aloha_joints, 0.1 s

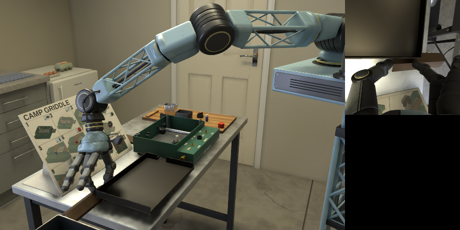R joints -70 83 -36 54 -112 -68 92, 465 760 37, -36 18 -92, -32 90 31, 51, tips 0 -38 176, 30 125 157, 0 36 178, -30 124 157. Torso joints 701. Base. Camera -404 1228 611, 70 -64 -33, -68 -74 -1
[-1.220, 1.442, -0.630, 0.944, -1.956, -1.194, 1.598, 0.33, 0.000, -0.038, 0.176, 0.030, 0.125, 0.157, 0.000, 0.036, 0.178, -0.030, 0.124, 0.157, 0.701, 0.000, 0.000, 0.000]

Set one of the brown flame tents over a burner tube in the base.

[-1.221, 1.444, -0.632, 0.941, -1.958, -1.196, 1.601, 0.32, 0.000, -0.038, 0.176, 0.030, 0.125, 0.157, 0.000, 0.034, 0.178, -0.030, 0.124, 0.157, 0.701, 0.000, 0.000, 0.000]
